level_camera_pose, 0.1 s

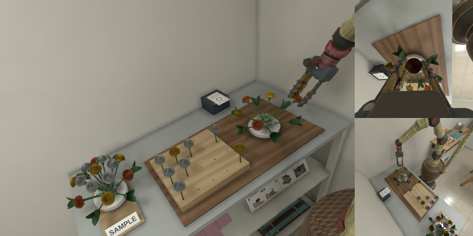R 400 597 811, -43 90 12, 16 20 -97, 43. Base. Camera 761, -12 59 80, 98 20 0
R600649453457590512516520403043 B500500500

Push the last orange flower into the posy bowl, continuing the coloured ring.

R598651453457590512516520403034
